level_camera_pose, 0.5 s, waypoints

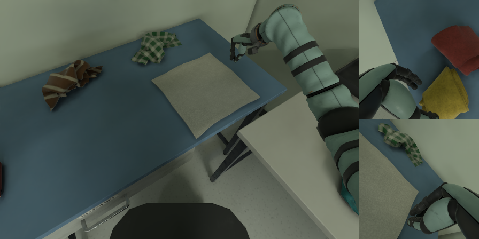R 203 408 508, -1 100 3, -51 -3 86, 3, tips 13 31 104, 17 46 106, 3 48 106. L -608 384 -35, 44 82 -37, 63 -57 -53, 55, tips 13 -5 104, 17 -73 105, 3 -74 105. Base. Head 0 48. Camera 1291, 0 86 51, 100 0 0
R551602377499600503449497586003t500500500i500500500m500500500 L348596241544582463563443447055t500500500i500500500m500500500 B500500500 E500500

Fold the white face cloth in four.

R550603376500600500448500585004i500504500m499500500
